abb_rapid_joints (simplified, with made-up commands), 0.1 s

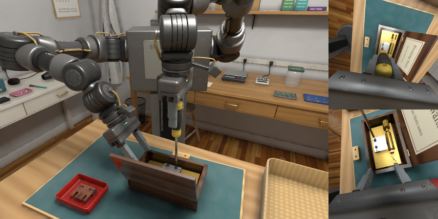R joints 102 36 -106 116 -43 -3 101, 523 -88 82, 21 54 -82, 93 -37 0, 60. L joints 132 -7 -127 77 -57 49 -118, 553 15 224, 1 0 -100, 92 -38 1, 33. Torso joints 681. Camera 1002 -7 488, -88 -2 -47, -1 100 -1
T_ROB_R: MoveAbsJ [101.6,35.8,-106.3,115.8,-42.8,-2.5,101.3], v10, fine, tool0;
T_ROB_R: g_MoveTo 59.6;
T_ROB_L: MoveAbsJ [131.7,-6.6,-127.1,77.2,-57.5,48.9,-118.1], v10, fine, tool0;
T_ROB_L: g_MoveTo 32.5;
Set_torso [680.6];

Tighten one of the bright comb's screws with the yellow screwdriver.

T_ROB_R: MoveAbsJ [101.3,35.6,-106.5,115.4,-42.9,-2.5,101.1], v30, fine, tool0;
T_ROB_L: MoveAbsJ [128.7,-6.1,-122.2,74.1,-66.1,46.4,-93.2], v200, fine, tool0;
T_ROB_L: g_MoveTo 0.4;
